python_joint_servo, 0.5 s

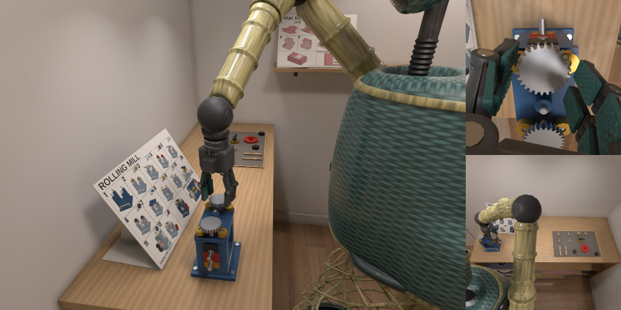R joints 140 -10 63 112 136 48 172, 431 278 198, 0 0 -100, -99 -15 0, 58. Torso joints 657. Base. Camera 43 771 624, 51 -74 -44, -83 -56 -1
arm.servo_j([2.435, -0.175, 1.097, 1.956, 2.378, 0.841, 3.002])
arm.gripper.move(0.058)
torso.move(0.657)
base.move(0.000, 0.000, 0.000)

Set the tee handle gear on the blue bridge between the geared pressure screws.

arm.servo_j([2.409, -0.041, 1.085, 2.005, 2.314, 0.899, 2.805])
arm.gripper.move(0.028)
